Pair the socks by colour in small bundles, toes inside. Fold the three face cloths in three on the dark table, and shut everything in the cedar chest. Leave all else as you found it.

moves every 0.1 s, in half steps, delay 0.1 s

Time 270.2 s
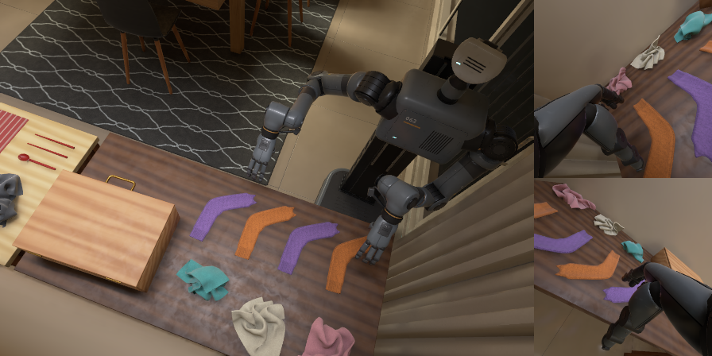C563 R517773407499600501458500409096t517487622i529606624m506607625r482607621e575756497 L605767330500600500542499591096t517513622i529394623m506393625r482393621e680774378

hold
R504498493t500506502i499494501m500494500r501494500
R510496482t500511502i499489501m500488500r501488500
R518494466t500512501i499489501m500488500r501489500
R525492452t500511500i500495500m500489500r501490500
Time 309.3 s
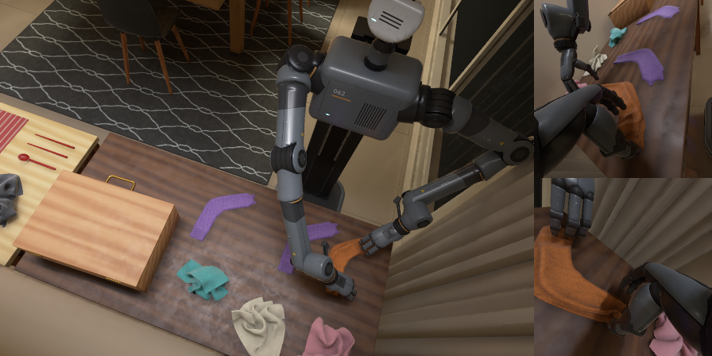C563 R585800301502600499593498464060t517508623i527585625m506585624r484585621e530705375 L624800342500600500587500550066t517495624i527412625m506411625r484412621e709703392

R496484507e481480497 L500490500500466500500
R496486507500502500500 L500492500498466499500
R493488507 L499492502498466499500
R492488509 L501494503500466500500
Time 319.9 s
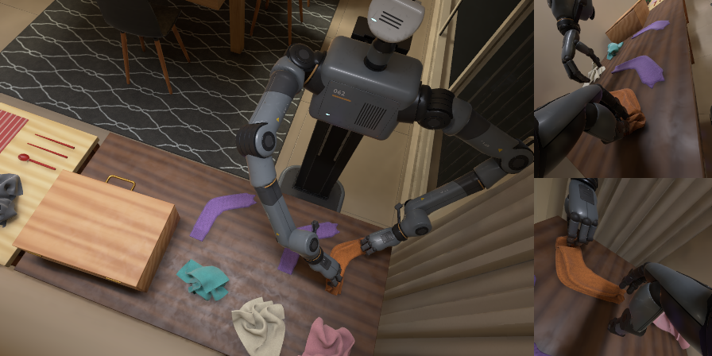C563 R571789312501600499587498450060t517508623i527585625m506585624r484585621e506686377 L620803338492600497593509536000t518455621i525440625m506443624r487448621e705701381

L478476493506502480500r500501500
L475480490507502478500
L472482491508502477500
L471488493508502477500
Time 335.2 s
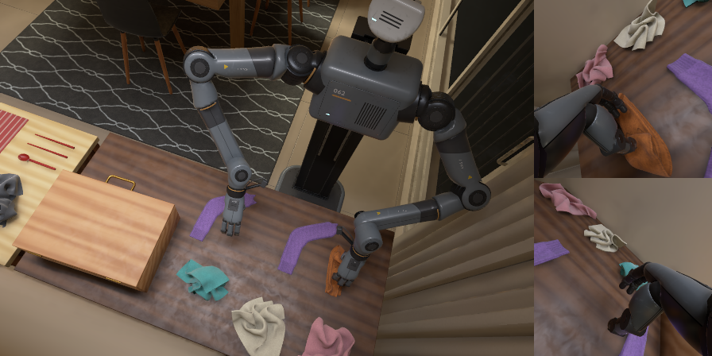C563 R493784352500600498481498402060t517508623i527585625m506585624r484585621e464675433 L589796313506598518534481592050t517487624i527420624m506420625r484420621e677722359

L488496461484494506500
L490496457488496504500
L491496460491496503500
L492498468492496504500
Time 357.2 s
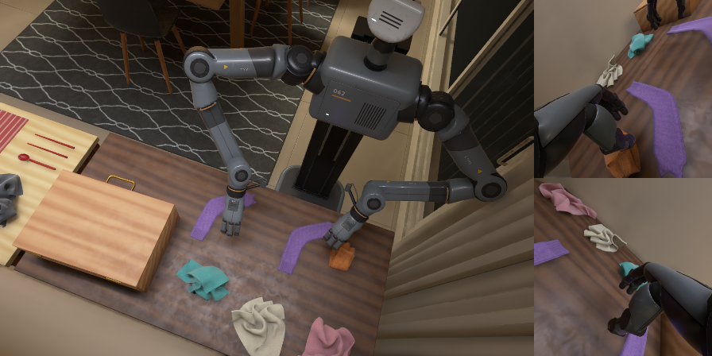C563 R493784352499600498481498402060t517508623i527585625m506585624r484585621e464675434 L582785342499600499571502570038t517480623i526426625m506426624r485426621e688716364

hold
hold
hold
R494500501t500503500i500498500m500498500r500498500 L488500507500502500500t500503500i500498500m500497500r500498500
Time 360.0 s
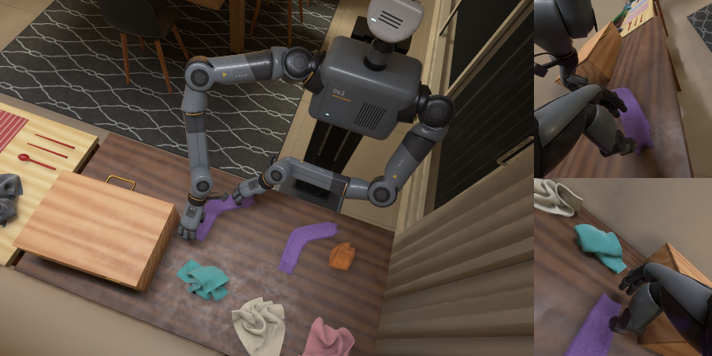C563 R456800350499600499460498409054t517512623i527582625m506583624r484582621e463685434 L502799385498600499598502522051t516487623i527419625m506419624r484419621e613737365

R498530499e503530495 L494530501502502501500
R500516500e502514497 L499518502
hold
hold
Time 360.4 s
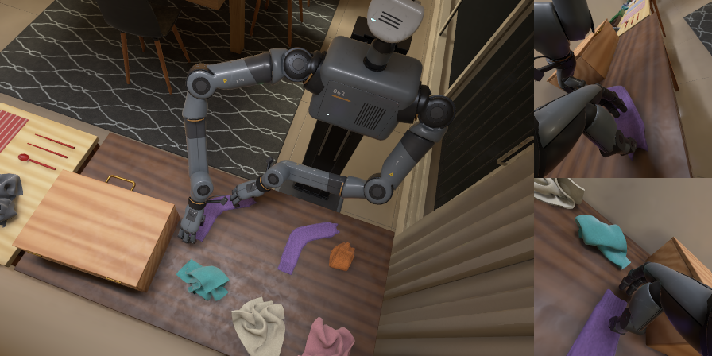C563 R455805350499600499460498409054t517512623i527582625m506583624r484582621e464691433 L501805385497600500598503520051t516487623i527419625m506419624r484419621e611738368

hold
hold
R500504500 L500504500
R500508500 L500508500
R501512503 L500514500
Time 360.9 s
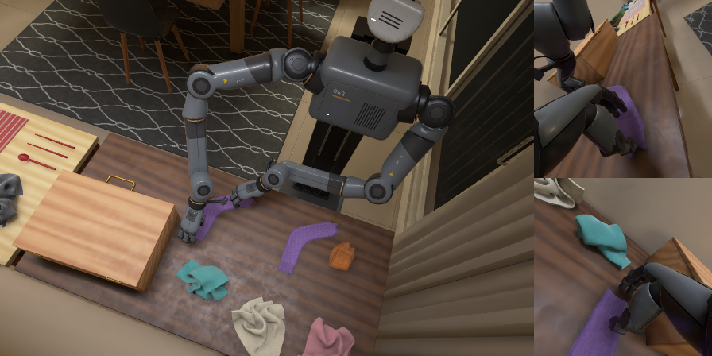C563 R455806350499600498460498409054t517512623i527582625m506583624r484582621e464692433 L501805385497600500598503520051t516487623i527419625m506419624r484419621e611738368

R502514504503500499500 L500516500
R502514501 L502514501
R501508498 L500508500
L501504498
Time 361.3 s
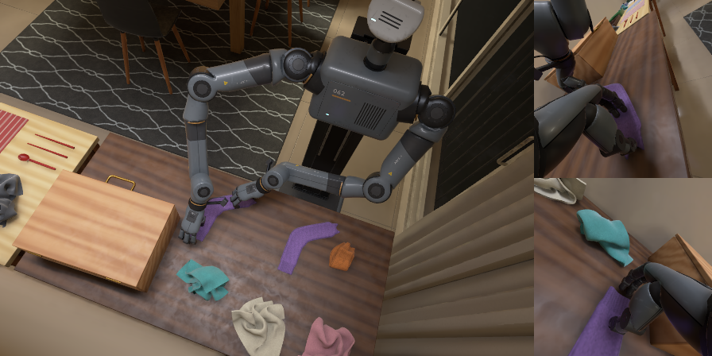C563 R456809350500600500460500409054t517512623i527582625m506583624r484582621e465694432 L501809385497600500598503521051t516487623i527419625m506419624r484419621e611739370

R500500500
hold
L500500500
Rt500503500i500497500m500497500r500497500 Lt500497500i500503500m500502500r500503500
R501500503t500505500i500498500m500499500r501494500 L497500501t501493500m500501500r501506500
R504500505t501513499i500494499m500497499 L496500499499500502500t501484498i499508499m500504499
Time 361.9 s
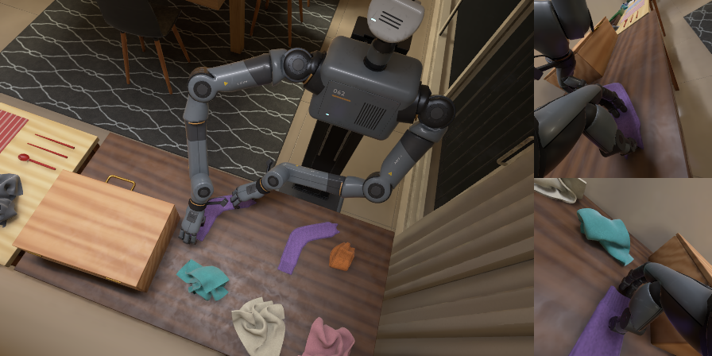C563 R456809350500600500460500409052t517513623i527581625m506581624r484581621e465694432 L501809385497600500598503521049t517486623i527420625m506420624r484420621e610739370

R504500505t500504500i500496500m500496500 L496500499t502474495i499514498m500507499r500504500e493492496
R503500507t500507500i500495500m500497500r500496500 L496500499t503470491i499517497m500510498r500503500e490488491
R501500506497500501500t501517497i499489499m500493500r500495500 L494500498t502477492i499515497m500510498r500505500e490488491
R503502507t502530492i499482496m500490498r500495500 L496500499501500503500t501487496i499510498m500509499r501508500e491490492
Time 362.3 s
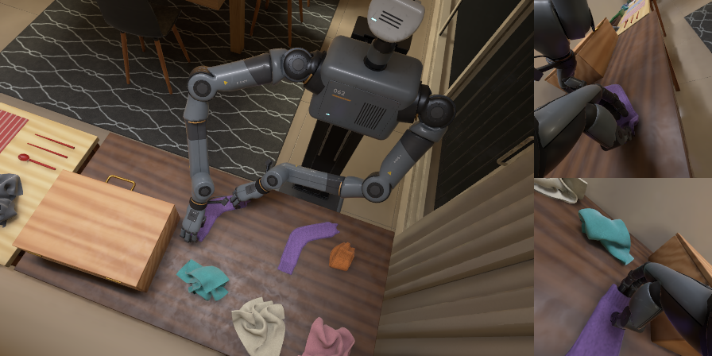C563 R456809351499600500459499409040t517520623i526576625m506578624r485576621e464694433 L500809385497600499598504521014t519461619i525434623m506427623r485426621e609737369

R503500507t502528491i499483496m500489498r500495500 L496498499t499499501i500504499r501508500e494490491
R504500505t502519493i499487496m500490498r501493500 L497500498t499502503i500503500r501507500e493490493
R504500505497500501500t501507498m500492499r501492500 L496500499499500502500t499505503i500502500m500502501r500505500e494496498
R504500505t501507498i499491498m500494499r501493499 L496500499t500503502i500503500m500502501r500504500
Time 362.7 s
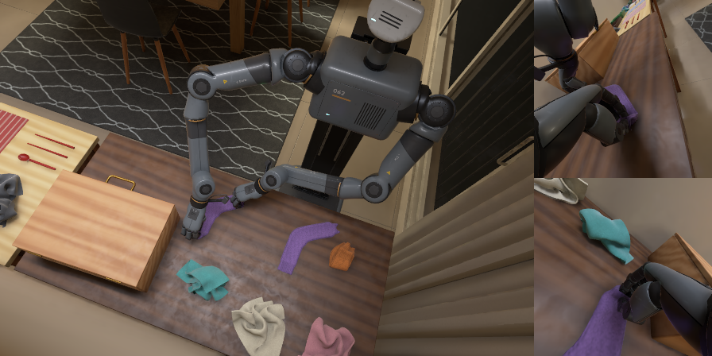C563 R457809353499600498459498409000t518547617i525560622m506564622r486567621e464695435 L498809385495600499598505521000t518455618i525439622m506436622r486436621e607735367

R503500507497500501500t501506498m500496500r500495499 L496500499501500503500t500501501m500502501r500503500
R503500507496500502500t501508497i499489497m500496500r500496500 L496500499499500504500t500498500i500503500m500503500r500503500
R503500507t501510496i499488497m500496500r500496500 L496500499t501489496i499507498m500505499
R504498505496500502500t502512495i499487496m500495499r500496500 L496500499499500504500t502486494i499510497m500506498r500502500
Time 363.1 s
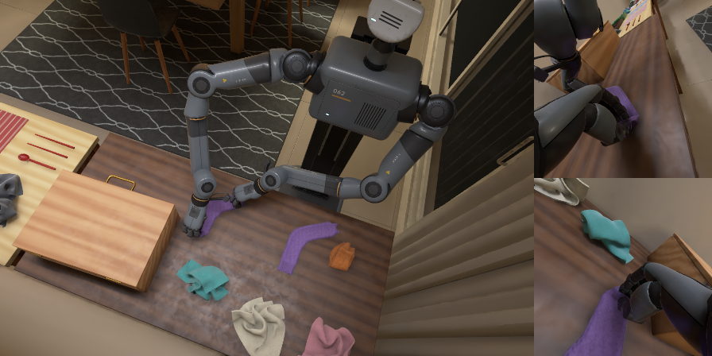C563 R457809354498600496459495409000t518547618i525560623m506559622r486561621e464696437 L497809385493600499598507521000t518456620i525441623m506439623r486440621e607736368

R503500507496500502500t502514494i499485495m500495499 L495500497499500504500t502483492i499512496m500506498r500502500
R503500507494500501500t503515493i499484494m500494498r500497500 L497500498498500506500t503482491i499514495r500503500
R504500505493500503500t503516492 L497498501498500506500m500505499
R502500504i499483494m500494498r500498500 L497500501498500506500t503482491i499515494r500502500
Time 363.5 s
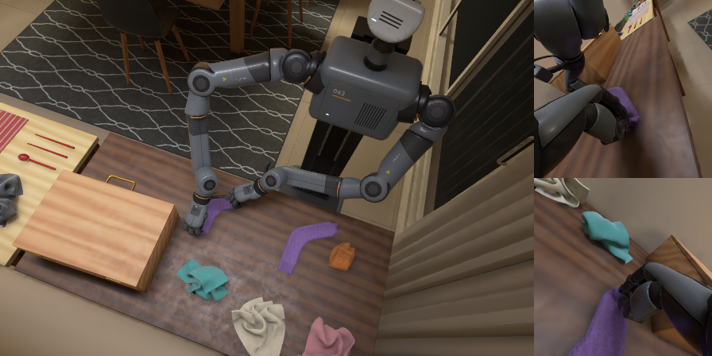C563 R458809355497600493460492409000t518547619i525559624m506558623r487557621e464697440 L496809384490599498597510520000t517454619i525441623m506442622r486442621e608736369

R501500503497500501500t503517492 Lm500506498r500502500
Rm500494498r500499500 Lt503481491
Ri499483493m500493498r500498500 Li499516494
Rt503518491i499482492m500493497 Lm500506498r500501500
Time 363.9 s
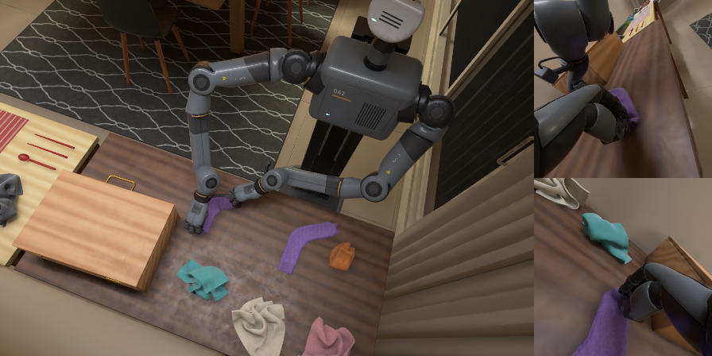C563 R458809356496599490460489409000t517547619i525559624m506557623r487555621e464698441 L496809384487599497597513520000t517454620i525441624m506443623r487445621e609737370

Rt503519491 Lt503481490
Rm500493497r500499500 Lt504480490i499517493m500507497r500501500
Lr500501500
Rm500492497
Ri498481492 Lr500501500
hold
Li499518493
R502498501r500499500 L500498500
R502490501t503519490m500492496 L501490498
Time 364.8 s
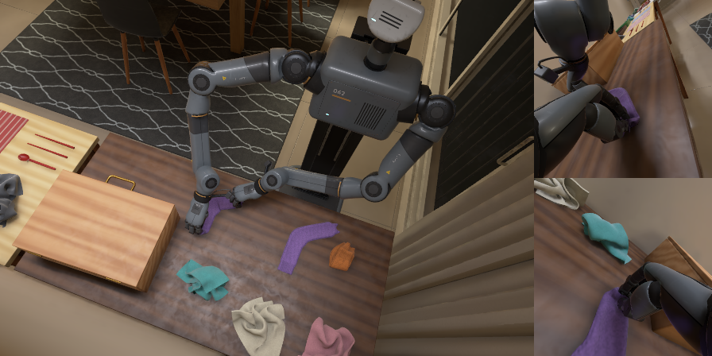C563 R458809356496599490460490409000t517547620i525559625m506557624r487553621e464698441 L496809384487599497597513520000t517454620i525442624m506443623r487447621e609737369

R502478501 L499478497t504479489m500508497
R502466501 L499464497
R503458502 L501454498r500501500
R509452501 L508452498e510482471
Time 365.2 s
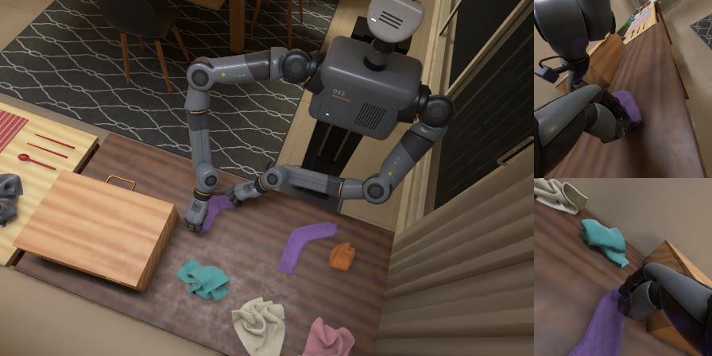C563 R458802356496599490460489409000t517547620i525559625m506557624r487552621e463692443 L496802384487599497597513520000t517454620i525442625m506443624r487447621e609735366

R518452498 L518454495e517482468
R533456491 L533456491e532486464
R546460485 L546458485e545488463
R554466481 L554468484e551490464
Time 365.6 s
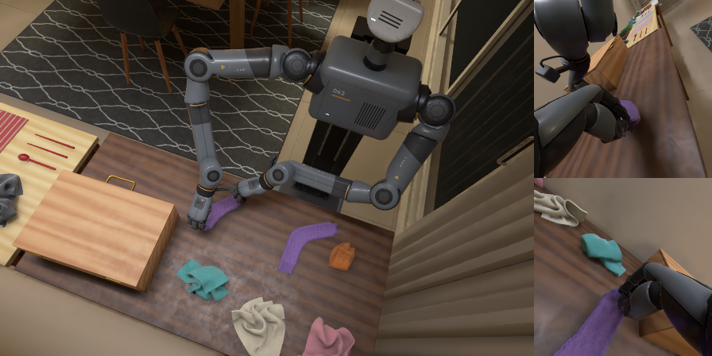C563 R465792354496599490460489409000t517547620i525559625m506557624r487552621e463685444 L502792382487599497597513520000t517454620i525442625m506443624r487448621e616732358

R557476480 L557478483e555492469
R554488484 L554488484e552494477
R552496484 L551496486e550496483
R553500485e502506472 L552502487e551496486
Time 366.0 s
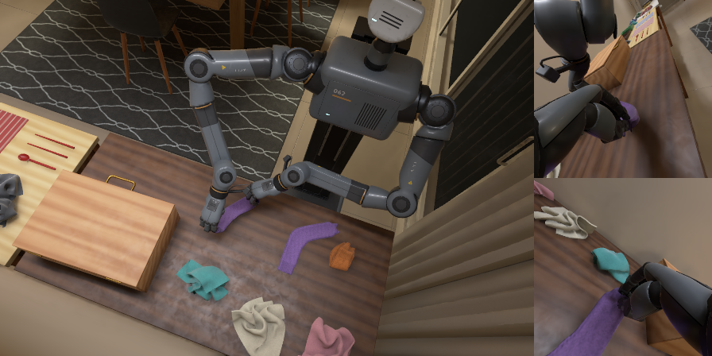C563 R476789350496599490460489409000t517547620i525559625m506557624r487552621e463684440 L514789379487599497597514520000t517454620i525442625m506443624r487448621e628731353

R556502485e503508471 L553502485e552494487
R557500483e503512471 L555500486e554492488
R558500486e505516472 L557500488e553492490
R559500487e506516470 L558502486501498498500e554490491
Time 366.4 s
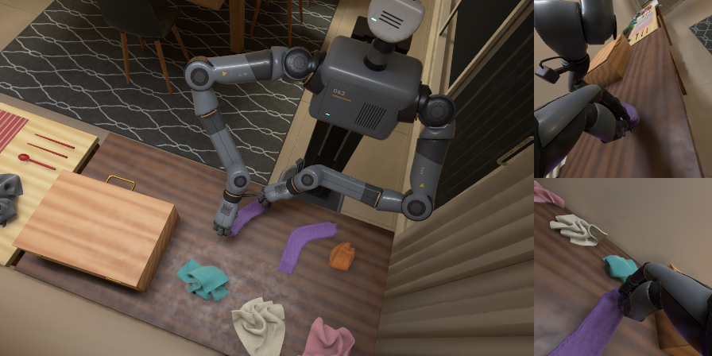C563 R487789348496599490459490409000t517547620i525559625m506557624r487552621e463686435 L524789376487599497597513520000t517454620i525442625m506443624r487448621e636730351

R559500487 L558502486e555488494
R561500485 L558502486e557488495
R562500484 L559500484e557486498
R561500485 L559500484e558482500
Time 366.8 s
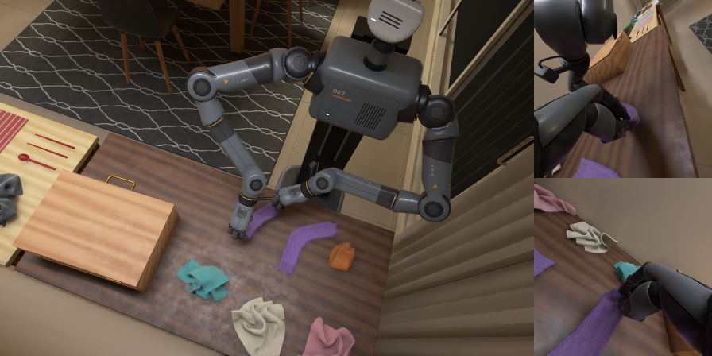C563 R500789345496599490460490409000t517547620i525559625m506557624r487552621e465690428 L537789373487599497597513521000t517454620i525442625m506443624r487448621e649728350

R559498484 L557500483i499518492e557480502
R559500484 L556500485e555478504
R560500483 L556500485500498500500e554478505
R558500481499500502500 L554502484
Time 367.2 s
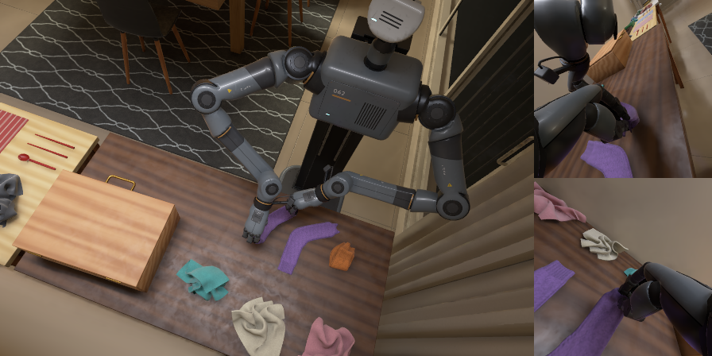C563 R513789341496599490460490409000t517547620i525559625m506557624r487552621e468694420 L550789370487599497597513521000t517454620i525442625m506443624r487448621e662724351

R556500482 L556502482
R554500481 L554500481501500498500
R551500479e524516461 L551502481
R548506479e527516460 L548508482
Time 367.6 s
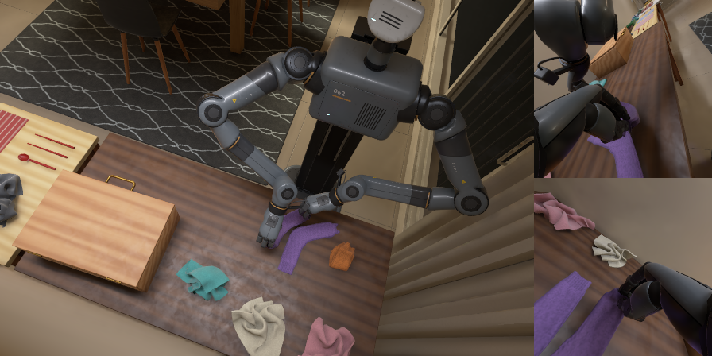C563 R527789337496599490460489409000t517547620i525559625m506557624r487552621e474700410 L563789366488599497597513522000t517454620i524442624m506443624r487448621e676717354

R546512478e527518463 L547514481
R542520480 L543520483
R534524485 L536526486
R525520488 L524522490
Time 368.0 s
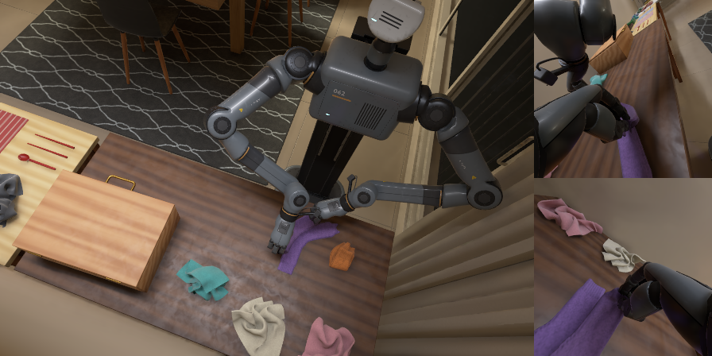C563 R536793333495599490460489409000t517547620i525559625m506557624r487552621e480705403 L573793362488599497597513522000t517454620i525442625m506443624r487448621e683714357

R514514493 L516514494
R507506497 L507506497
L501502498
hold
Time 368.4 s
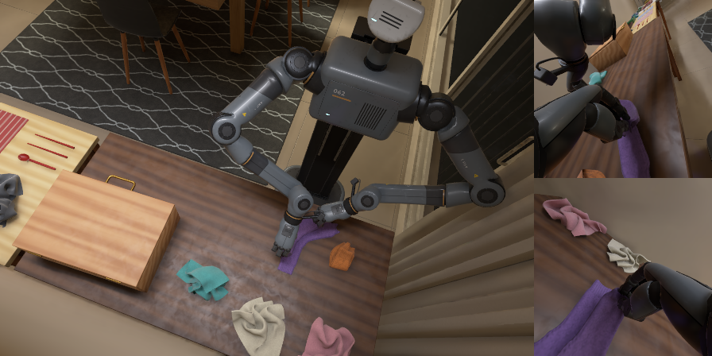C563 R538795332495599490460489409000t517547620i525559625m506557624r487552621e482707401 L575795361488599497597512522000t517454620i524442624m506443624r487448621e685714359

hold
R500500500
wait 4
R502500497 L504500498
R506500492 L507500493
R511502488 L511502488
R512504486 L512506486
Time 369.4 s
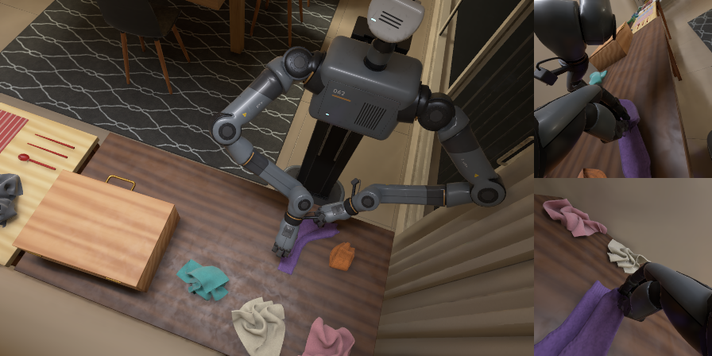C563 R538795331496599490460489409000t517547620i525559625m506557624r487552621e482708401 L575795360488599497597512522000t517454620i524442624m506443624r487448621e685713359

R513508485 L512508486
R512510486 L512510486
R511514488 L511514488
R508518491 L508518488499500497500
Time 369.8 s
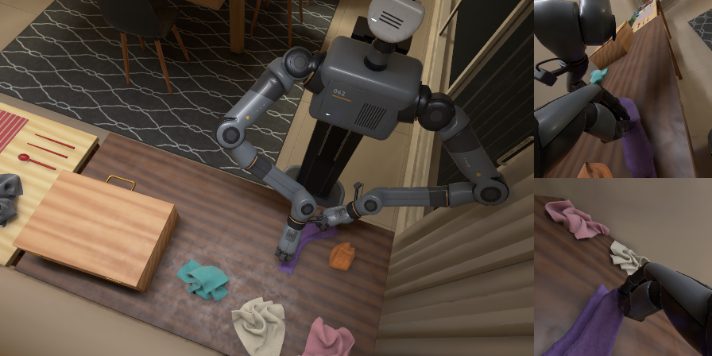C563 R541797327496599490459489409000t517547620i525559625m506557624r487552621e486710398 L578797357488599498597512522000t517454620i524442624m506443624r487448621e687712360

R508522491501500498500e515508488 L507522490501500496500
R506524492503500499500 L506524492501500496500
R504522493503500499500 L504524493501500496500
R503522495504500498500 L503524495501500496500
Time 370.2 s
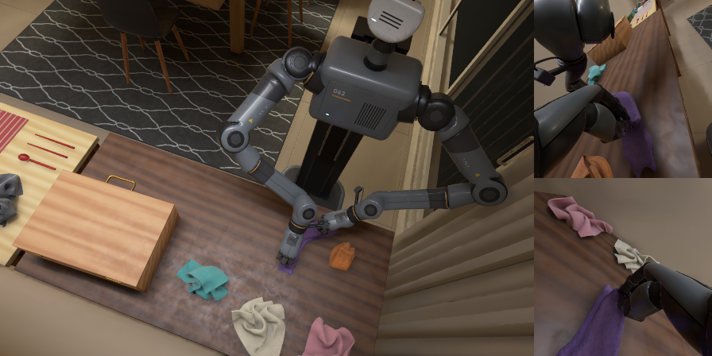C563 R543802325496600492460491409000t517547620i525559625m506557624r487552621e489712396 L580802355491600498597510522000t517454620i524442624m506443624r487448621e685713359

R503522495 L502522497501500496500
R502518497504500498500 L501518498501500496500
R501514498 L501514498
R501508498 L501510498501500498500
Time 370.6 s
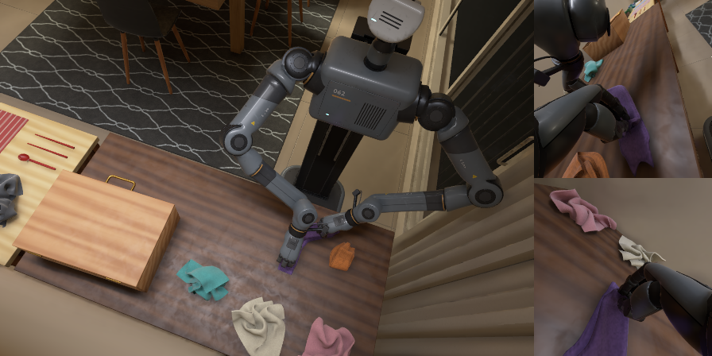C563 R544806325497600494459494409000t517547620i525559625m506557624r487552621e491714396 L580806354494600499597506522000t517454620i524442624m506443624r487448621e683715358

L500504500501500498500
hold
hold
hold
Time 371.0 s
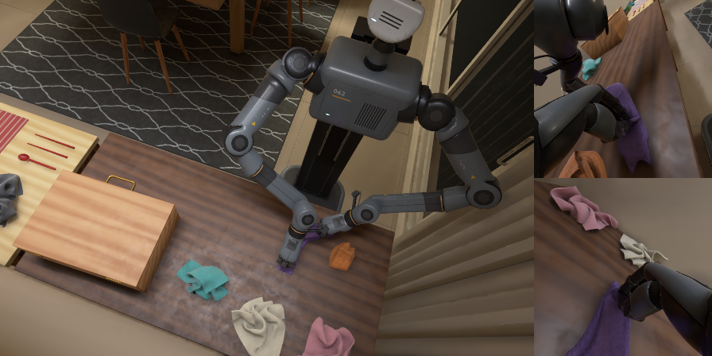C563 R544807325497600494459494409000t517547620i525559625m506557624r487552621e491715396 L580807354495600499597505522000t517454620i524442624m506443624r487448621e683715358

hold
R499500497501500498500 L503500499t504479490i499517493
R498500496t502511496i499487495m500495498r500503500 L506500502t503488494i499512495m500505498r500498500
R496498495t500494502i500497499m500502500r499508500 L506498502t501505501i500502499m500498500r499492500
R497498493502500501500t500487504i500501500m500503501r499508500 L506498502t500512503i500499500m500498501r499493500
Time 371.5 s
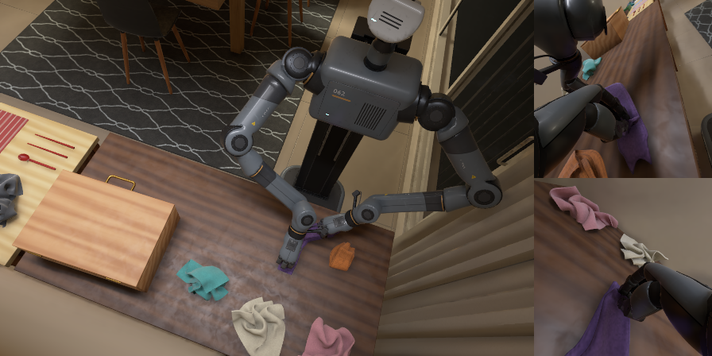C563 R543807324498600495459495409000t517546620i525559625m506558624r487555621e491715396 L581807354495600499597505522000t517455620i524442624m506443624r487445621e684715358

R497500493t500479504i501508500m500509500r499511500 L506500502499500497500t500519503i501492500m500491500r499490500
R497500493t500487502i500504500m500503500r500503500 L506500502t500513503i500495501m500496501r500497500
R496500495501500498500t500491500i501506500m500506500r500506500 L506500502t500510501i501493500m500493500r499494500
R496498495t500499500i500501500m500501500r500502500 L506500502t500502500i500498500m500498500r500497500
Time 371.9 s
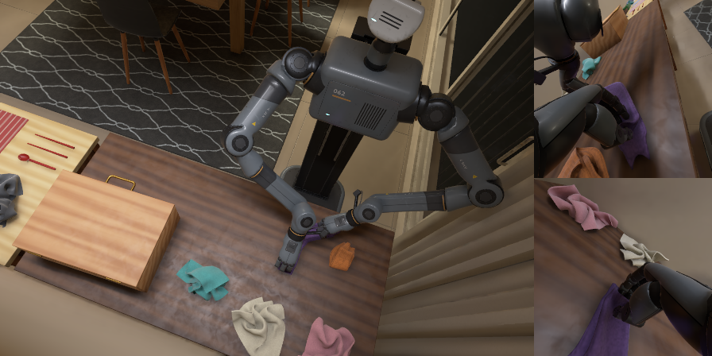C563 R543807323498600496459495409018t517529624i525564625m506563624r486563621e492714395 L583807355496600499597504522018t517471624i525436625m506437625r486437621e684714358

R496498495t500494500i501507500m500507500r499507500 L506498502t500506500i501493500m500493500r499492500
R499500494t500498500i500503500m500503500r500503500 L506498502501500498500t500501500i500498500m500498500r500498500
R499500494t500493500i501507500m500507500r499507500 L506500502t500506500i501494500m500494500r499494500
R498500496t500498500i500502500m500502500r500502500 L504500501t500502500i500499500m500499500r500499500e499492494
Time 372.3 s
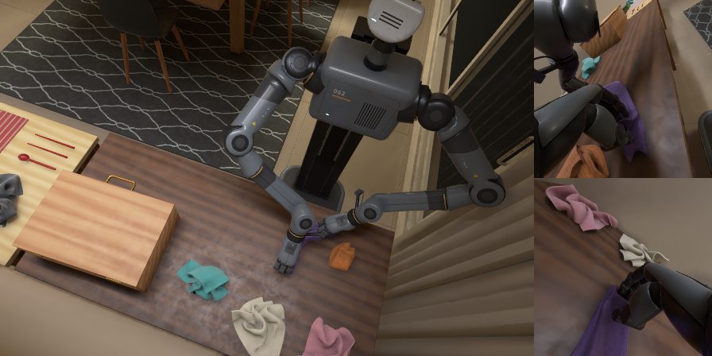C563 R542807321498600496459496409029t517524624i526569625m506570624r485570621e492714395 L584807355496600499597504522028t517475624i526431625m506431625r485431621e685713358

R496498495t500493500i501506500m500507500r499506500 L506500502t500507500i501494500m500493500r499493500
R496498495503500499500t500498500i500502500m500502500r500502500 L507500500t500502500i500499500m500498500r500499500
R497498493t500493500i501507500m500506500r499507500 L506500502501500498500t500506500i501494500m500494500r499494500
R499498494t500493500i501507500m500507500r499507500e502492494 L506498502t500508500i501492500m500493500r499492500
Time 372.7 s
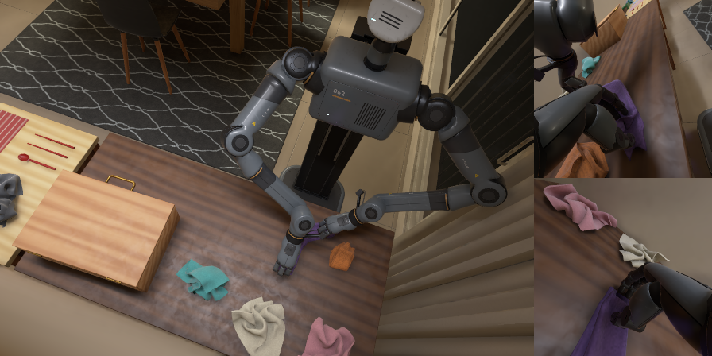C563 R542807320499600497459497409040t517519624i526575625m506575625r485575621e492714395 L585807355497600499597503522038t517480624i526426625m506426625r485426621e685712358

R498490496 L504494501500500500500m500493500r499493500
R498478499500498500500 L503490502499500502500
R496464502500494500500 L504486501
R495454504501492498500t500499500 L507482500499500504500
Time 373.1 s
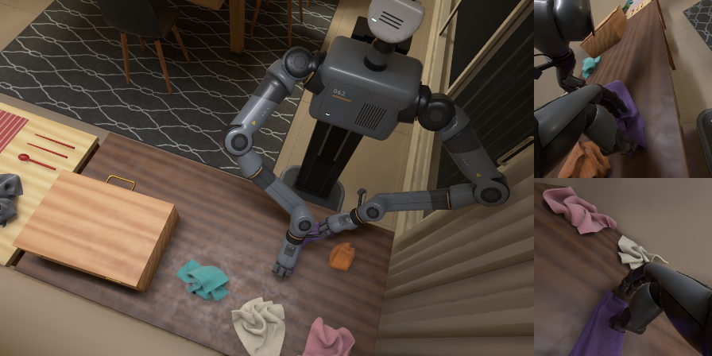C563 R541802320499600497461497408051t517513624i527581625m506581625r484581621e490710394 L586805355496600499597504522052t517487624i527419625m506419625r484419621e687710358

R489458505503492499500 L504484501
R486466507502490501500e476466508 L503492502
R481474511500486500500e471466514 L503494499499500502500
R476476515500482500500 L503496499
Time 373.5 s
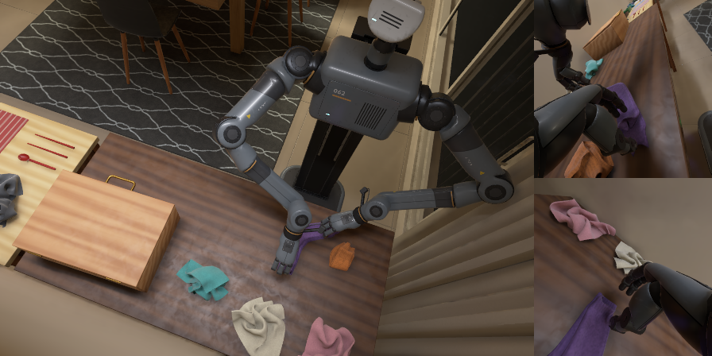C563 R539795321499600498467498405052t517513624i527581625m506581625r484581621e486705396 L587803356494600499597506522052t517488624i527419625m506419625r484419621e688709359

R469480525500480500500 L502496501
R464482529501480498500
R456484533501478498500 L502498501
R452484535500474500500 L503498502
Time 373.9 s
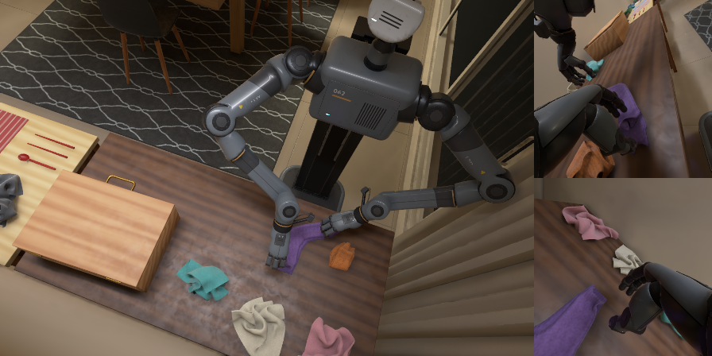C563 R530790327500600498484498401052t517513624i527581625m506581625r484581621e476697405 L587802356494600499597506522052t517488624i527419625m506419625r484419621e689708360

R446488541502472501500e461458554 L502498501499500502500
R443492546503470499500e466456554 L502498501
R444494544501472498500
R448496542500474500500
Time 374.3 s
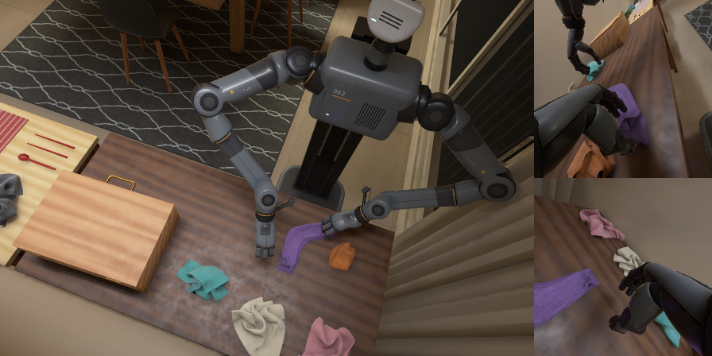C563 R518788336500600498506498400052t517513624i527581625m506581625r484581621e468689417 L588801356493600498597507522052t517488624i527419625m506419625r484419621e690708361

R459500532500480500500
R471500521501486498500
R486500510
hold
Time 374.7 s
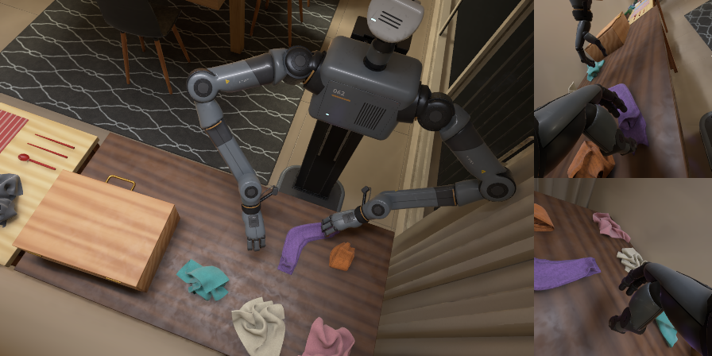C563 R511788341500600498517498402052t517513624i527581625m506581625r484581621e465686424 L588801356493600498597507522052t517488624i527419625m506419625r484419621e690708361

hold
hold
hold
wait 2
L498502499t500503500i500497500m500497500r500497500
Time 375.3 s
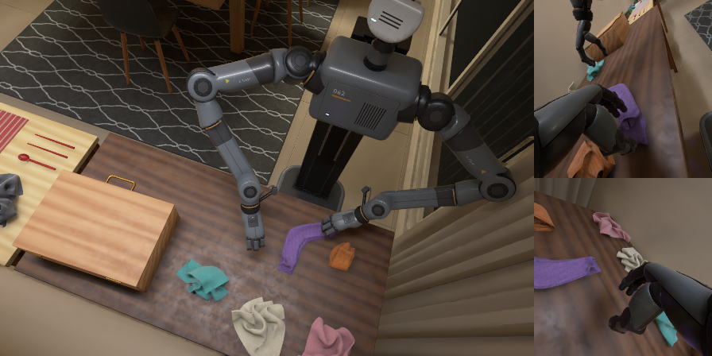C563 R512788341501600498517498401052t517513624i527581625m506581625r484581621e465686424 L588801356493600498597507522052t517488624i527419625m506419625r484419621e690708361

L496506499501500498500t500506500i501494500m500494500r499494500
L492510497
L492512497501500498500
L494516498
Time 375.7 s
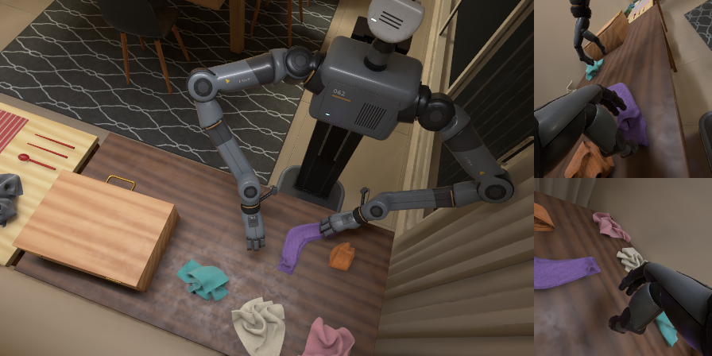C563 R512788341501600498517498401052t517513624i527581625m506581625r484581621e465686424 L587803355494600499597506522062t517493624i527414625m506414625r484414621e689709360

L498518499
L500518500
L500516500
L499512502
